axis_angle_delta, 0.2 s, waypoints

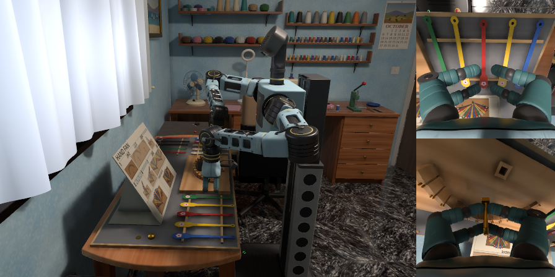R 341 -22 102, 19 7 -98, -36 93 0, 2, tips 19 -9 109, 19 9 109, -19 6 107, -19 -6 107. L 326 360 114, 0 0 -100, 0 100 0, 14, tips 19 15 109, 19 -15 109, -19 -15 109, -19 15 109. Base. Camera 308 1338 662, 3 -95 -32, -100 -3 1

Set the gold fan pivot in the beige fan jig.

right position: -3.0 1.0 -2.0; rotation: 0.00 -0.01 -1.00 18.5; gripper: 0.0; thumb: 0.0 0.6 -0.4; index: 0.0 -0.9 -0.6; middle: 0.0 -0.5 -0.4; ring: 0.0 0.5 -0.4
left position: 0.0 0.0 0.0; gripper: 1.4; thumb: 0.0 0.0 0.0; index: 0.0 0.0 0.0; middle: 0.0 0.0 0.0; ring: 0.0 0.0 0.0
base: 0.0 0.0 0.0
